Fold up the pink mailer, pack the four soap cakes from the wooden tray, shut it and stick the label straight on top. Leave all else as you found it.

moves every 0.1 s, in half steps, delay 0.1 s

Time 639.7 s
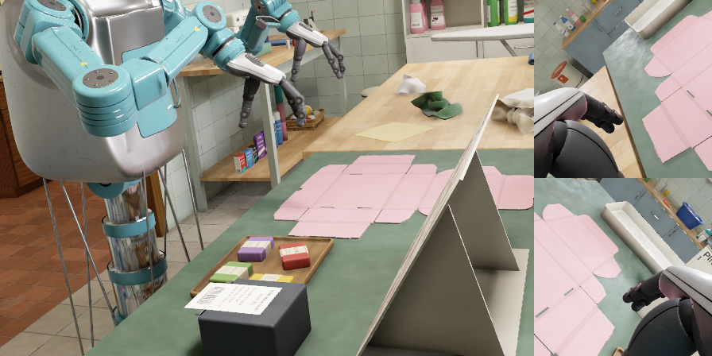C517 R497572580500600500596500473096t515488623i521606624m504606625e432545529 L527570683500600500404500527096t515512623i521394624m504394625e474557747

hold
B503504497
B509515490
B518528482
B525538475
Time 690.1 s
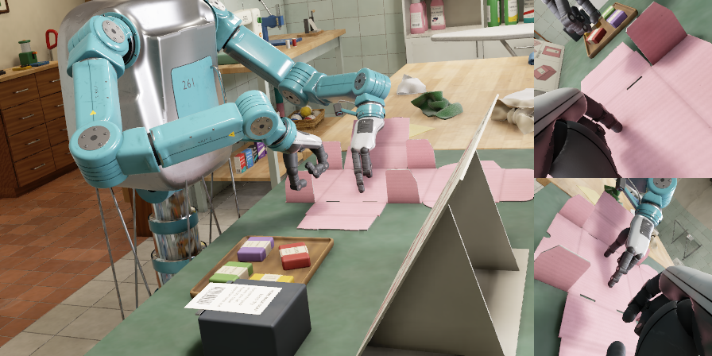C517 R513608577512599512573483567014t517526606i518568608m506543574e422570545 L544622624500600499529501596063t515508624i515403625m506457573e517578706

R498576445497516503500
R499572467497510501500
R500562485
R503542499
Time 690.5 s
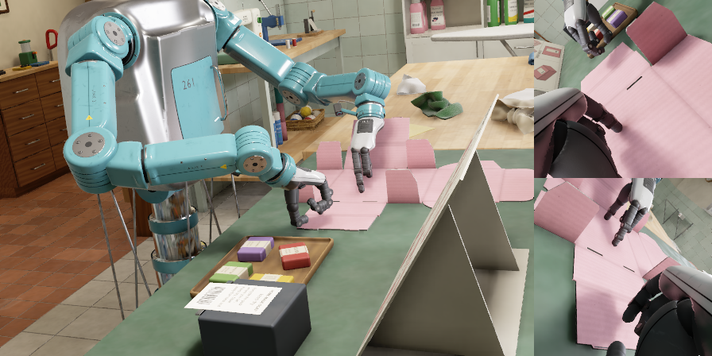C517 R512623568512599509579485560014t517526606i518568608m506543574e419573546 L544622624500600499529501596063t515508624i515403625m506457573e517578706

R505520504
R509506515
R510504522
R510504517t501500501
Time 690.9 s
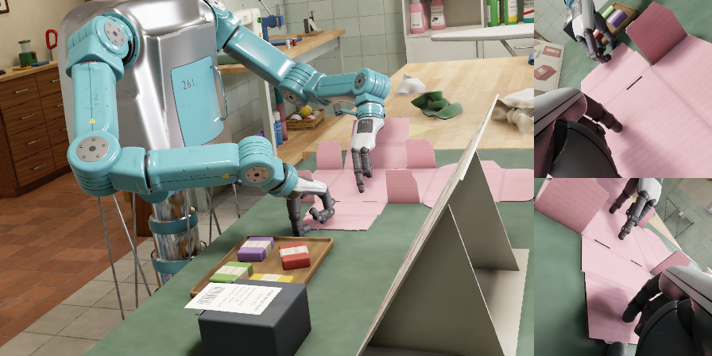C517 R513626569512599508579486560015t516525606i518568608m506543574e419575548 L544622624500600499529501596063t515508624i515403625m506457573e517578706

R509504515502500501500
Rt503502500
Rt503503499
Rt504504499
hold
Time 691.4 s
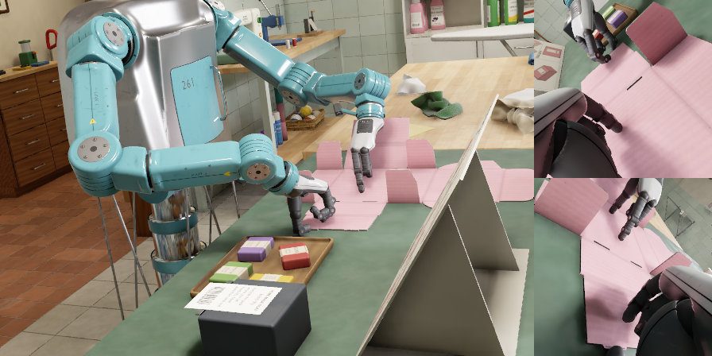C517 R513626569511599508579487560017t515523607i518568608m506543574e420575548 L544622624500600498529501596063t514508624i515403625m506457573e517578706

R504506511t505506498
R504504511
R504498511t505507498
R506488511503502499500
R506480511506502496500t506508497
R505474513508500492500t506509497
R506472516509500489500t506510496
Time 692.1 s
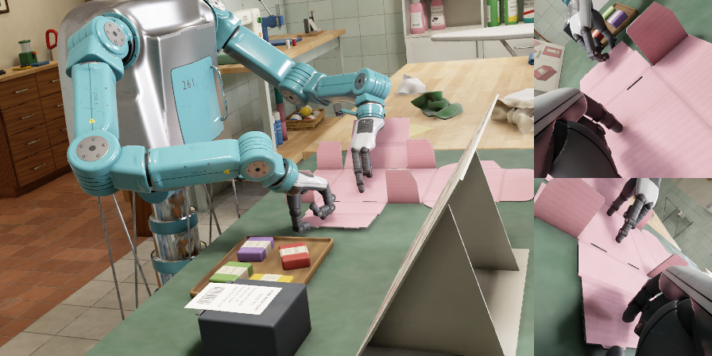C517 R513624569512599509579485559017t516523608i518568608m506543574e419575547 L544622624500600498529501596063t515508624i515403625m506457573e517578707

R507468518512500488500
R507468520513500486500t505510496
R509466524513500486500t505510497
R510462526512500488500
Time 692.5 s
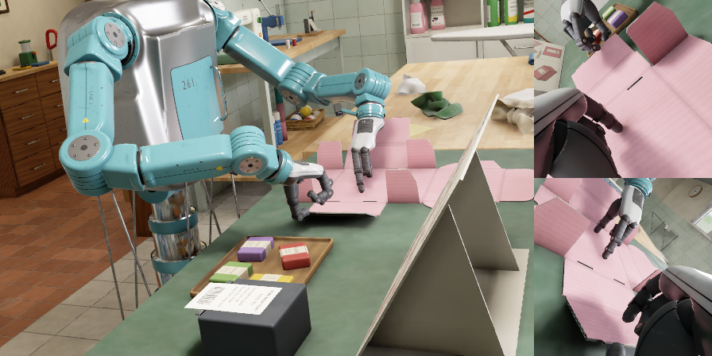C517 R514617571521597515577474558015t518525605i518568608m506543574e416574547 L544622624500600498529502596063t514508624i515403625m506457573e517578707

R513456532509500489500t503506500
R515450535507500490500t500500502
R517448540505500493500t497495503
R521448546504500495500t496494502
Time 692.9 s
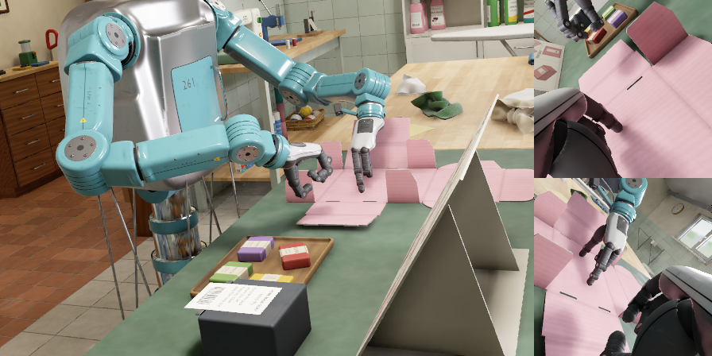C517 R516607578529593521574464556007t521533604i518568608m506543574e415574547 L544622624500600499529501596063t514508624i515403625m506457573e517578706

R526452557503500497500t497495501
R529458565
R531468570
R532476573499500502500
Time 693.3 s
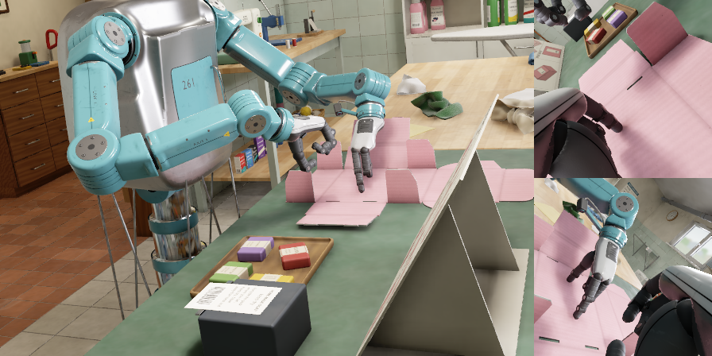C517 R521597589531592523574461555013t517527606i518568608m506543574e421575548 L544622624500600499529501596063t514508624i515403625m506457573e517578706

R533486575498500504500
R532496573495500507500
R525500554
R513502525498500504500
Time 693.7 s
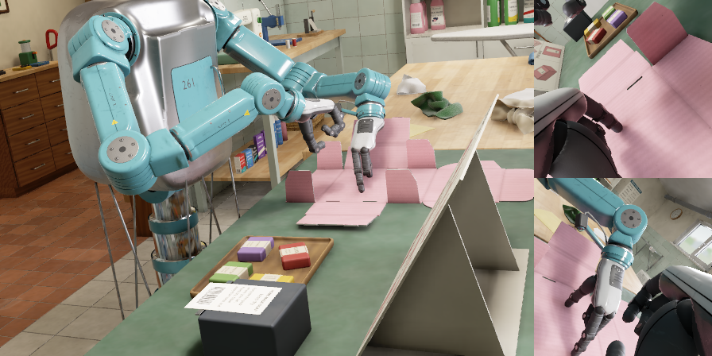C517 R527593605529593521575464556014t517527606i518568608m506543574e433578553 L544622624500600499529501596063t514508624i515403625m506457573e517578706

R503488503
R501460498
R503452499
R503474499
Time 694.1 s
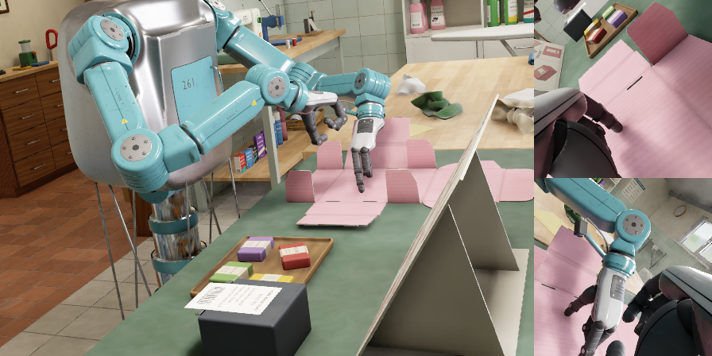C517 R528589608527594521575466556014t517527606i518568608m506543574e438577554 L544622624500600499529501596063t514508624i515403625m506457573e517578706

hold
hold
R485522463496496505500
R467542429492490509500
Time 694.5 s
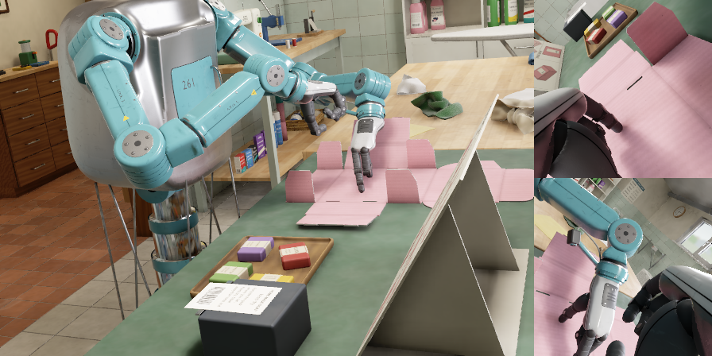C517 R528586609527594521575466556014t517527606i518568608m506543574e439576554 L544622624500600499529501596063t514508624i515403625m506457573e517578706

R459552415491488511500
R460554417491488511500
R461554418491490511500
R463556419491494511500
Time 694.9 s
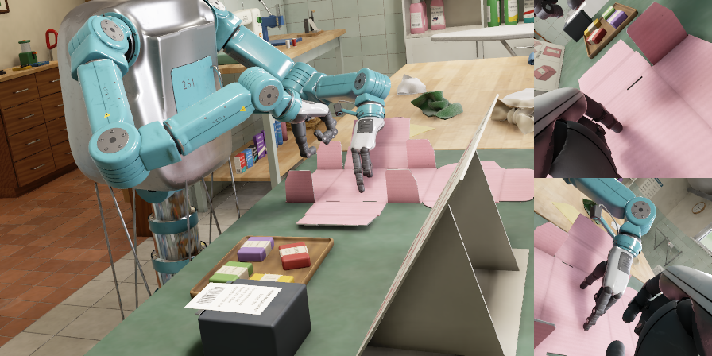C517 R519596593519597516573475564014t517527606i518568608m506543574e429572547 L544622624500600498529501596063t514508624i515403625m506457573e517578706

R471564420493502510500
R480574426494508508500
R488580432495514507500
R495580441496516505500
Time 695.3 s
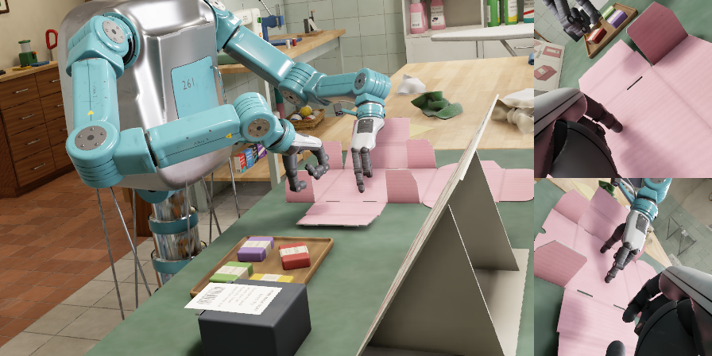C517 R512609576513599511574483565014t517527606i518568608m506543574e420570544 L544622624500600499529501596063t514508624i515403625m506457573e517578706

R497574462498512504500
R501566483
R503544497
R505520504
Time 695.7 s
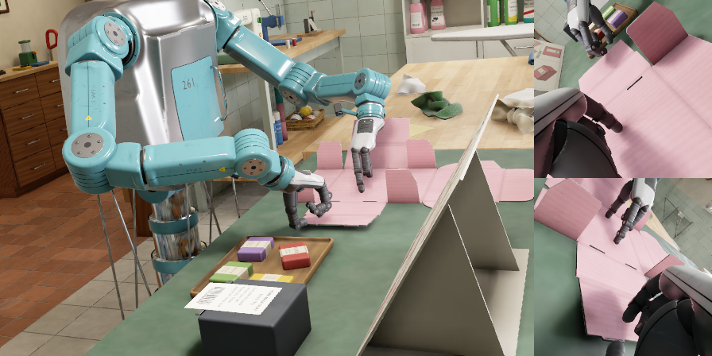C517 R511624568511599509579486559014t517527606i518568608m506543574e418574547 L544622624500600499529501596063t514508624i515403625m506457573e517578706

R507508514
R510504522i499500500
R508504517
R508504512500500500500
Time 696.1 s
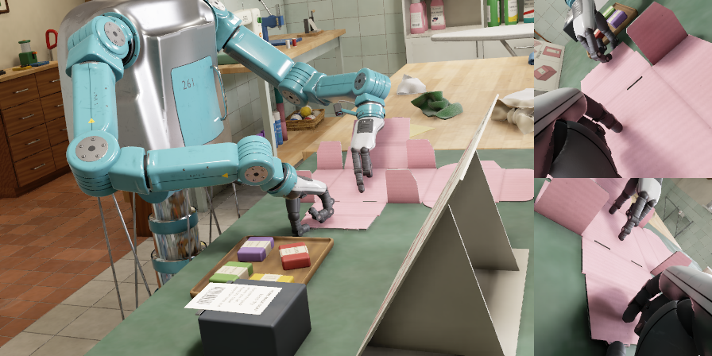C517 R512626569511599508580486559014t516526606i517568608m506543574e419575548 L544622624500600499529501596063t514508624i515403625m506457573e517578706

hold
Rt502501500
Rt502502500
hold
Rt503503499
R505502509
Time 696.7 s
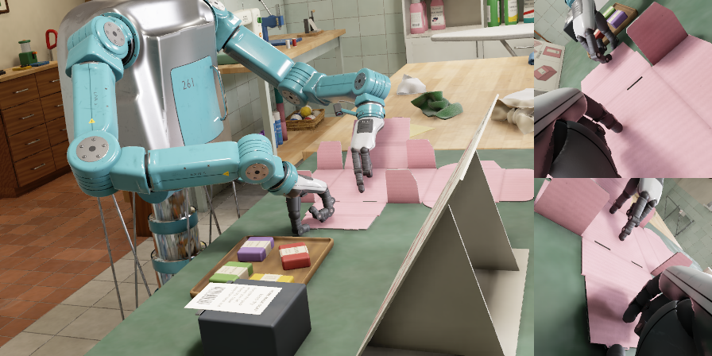C517 R512626570511599507580487559016t516524607i517568608m506543574e419575548 L544622624500600498529501596063t514508624i515403625m506457573e517578707

R505496509t503504499
R505488509503500499500
R506480511506500496500t504505499
R506476511508500492500
R505472513509500489500t504506498
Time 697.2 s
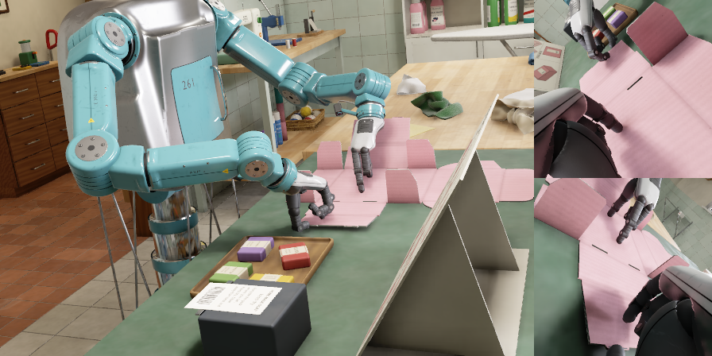C517 R513624570512599509579485559016t516524607i517568608m506543574e419575547 L544622624500600498529501596063t514508624i515403625m506457573e517578707

R505470513510500487500
R506470516512500488500t504507498
R507464518512500488500
R509460524510500487500
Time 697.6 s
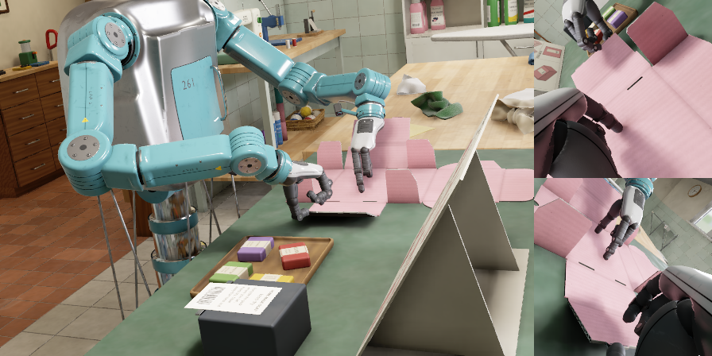C517 R513617572521597515577474558015t517525606i517568608m506543574e416574547 L544622624500600498529501596063t514508624i515403625m506457573e517578707

R513454530509500489500
R515450535508500491500
R519448543508500492500t502502500e509494495
R522448551505500493500t501501500
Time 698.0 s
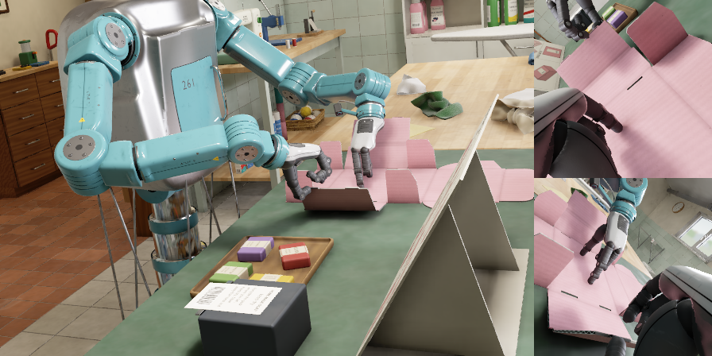C517 R515608577529594521575465556011t519529605i517568608m506543574e415574547 L544622624500600498529501596063t514508624i515403625m506457573e517578707

R526452557t500500501
R529458565t500499501
R533466571t499498501
R533476575499500502500
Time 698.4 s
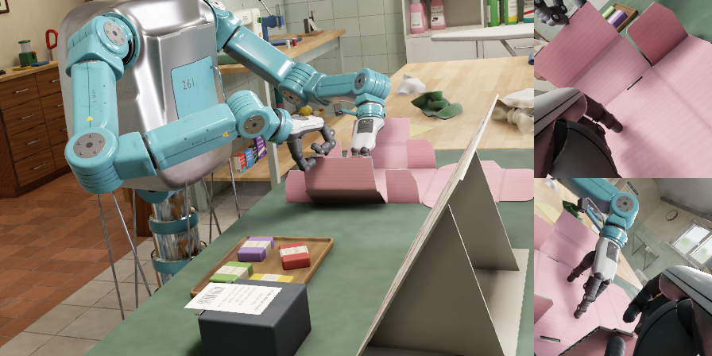C517 R520597589531592523574461555011t519529606i517568608m506543574e421574547 L544622624500600498529501596063t514508624i515403625m506457573e517578707

R533488575498500506500t499498500
R532496573497500507500
R525500554496502505500
R513502525t499499501
